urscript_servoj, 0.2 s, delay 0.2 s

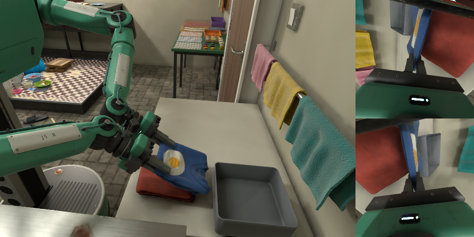R joints 66 50 -93 103 10 -54 -4, 700 -258 110, 82 0 -58, 58 0 82, 8. L joints 84 -8 -119 74 30 -69 21, 697 -145 114, 82 0 -57, -57 0 -82, 8. Torso joints 682. Base. Camera 770 -678 571, -7 83 -55, 99 11 3
servoj([1.1458, 0.8670, -1.6255, 1.8001, 0.1821, -0.9357, -0.0779]) # right
rq_move(236) # right
servoj([1.4595, -0.1385, -2.0702, 1.2834, 0.5260, -1.2017, 0.3601]) # left
rq_move(235) # left
set_torso([0.682])
set_base([0.000, 0.000, 0.0000])

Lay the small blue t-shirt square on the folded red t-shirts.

servoj([1.0852, 0.8787, -1.6240, 1.8252, 0.0682, -0.9468, -0.0120]) # right
rq_move(240) # right
servoj([1.4251, -0.1493, -2.0964, 1.3032, 0.4651, -1.2466, 0.4191]) # left
rq_move(240) # left
set_torso([0.684])
set_base([0.000, 0.000, -0.0004])
